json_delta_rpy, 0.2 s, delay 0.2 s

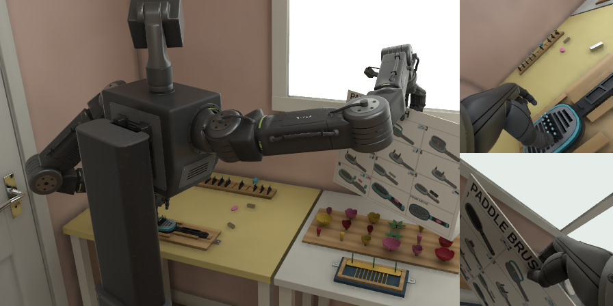R 557 -402 1282, 0 0 -100, 100 0 0, 0, tips 12 30 104, 16 42 105, 4 41 103, -10 37 102, -23 41 92. L 237 292 869, 2 1 -100, -94 -33 -2, 38, tips 12 -5 104, 12 -74 105, 5 -36 62, -9 -34 55, -18 -33 49. Base. Camera -708 -958 1758, 66 64 -40, 68 -73 -4

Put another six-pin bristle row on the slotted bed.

{"right": {"position": {"x": 0.5, "y": 0.2, "z": -0.2}}, "left": {"position": {"x": 44.4, "y": 4.6, "z": -0.8}, "grip": 0.48}}
